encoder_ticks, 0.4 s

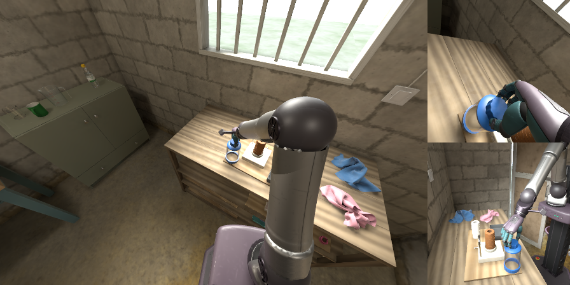R joints -19 31 -4 104 -5 8 9, 581 160 176, 0 0 -100, 98 22 0, 41, tips 14 20 124, 21 77 125, 3 76 126, -13 68 122, -28 70 109. Torso joints 733. Base. Camera 20 170 796, 65 13 -75, 20 -98 0
1829,2396,2005,3231,1994,2142,2147,41,14,20,124,21,77,125,3,76,126,-13,68,122,-28,70,109,733,0,0,2048

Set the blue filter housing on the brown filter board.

1822,2406,1998,3234,1995,2127,2152,26,17,51,114,21,56,121,4,64,122,-13,68,122,-27,70,109,732,0,0,2048
